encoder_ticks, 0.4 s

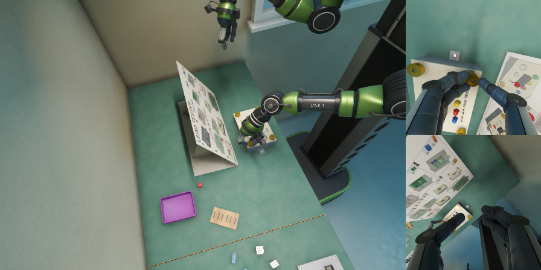R joints 31 -7 129 40 -105 123, 393 -332 347, 0 0 -100, -74 -68 0, 29, tips 0 -24 145, 12 23 146, -12 23 147. L joints -42 3 70 -35 -46 -122, 431 -35 65, 0 0 -100, 100 -4 0, 14, tips 0 17 145, 12 -16 146, -12 -12 145. Torso joints 833. Base. Camera 724 365 926, -13 -51 -85, -92 38 -9
2405,1974,3519,2501,849,3449,29,0,-24,145,12,23,146,-12,23,147,1569,2084,2847,1652,1523,664,14,0,17,145,12,-16,146,-12,-12,145,833,0,0,2048

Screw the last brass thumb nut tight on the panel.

2405,1974,3519,2501,849,3449,29,0,-24,146,12,23,147,-12,22,147,1570,2080,2851,1652,1527,658,16,0,18,144,12,-18,146,-12,-14,145,833,0,0,2048
